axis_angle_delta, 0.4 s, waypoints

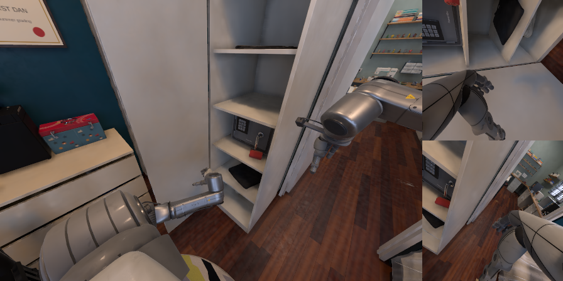R 650 78 1077, 0 0 -100, 100 0 0, 104, tips 9 -10 133, 25 112 135, 7 113 135, -11 113 131. L 494 552 719, -31 71 -63, -94 -31 12, 91, tips 10 2 134, 25 -105 135, 6 -105 135, -11 -106 132. Camera 118 66 1409, 59 60 -54, 71 -70 0

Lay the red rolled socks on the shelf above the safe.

right position: 0.0 0.0 0.0; rotation: 0.84 -0.53 0.11 0.1
left position: 12.9 -6.8 4.1; rotation: -0.66 -0.62 -0.43 18.7; gripper: 9.2; thumb: 0.0 0.0 0.0; index: 0.0 -0.1 0.0; middle: 0.0 0.0 0.0; ring: 0.0 0.0 0.0
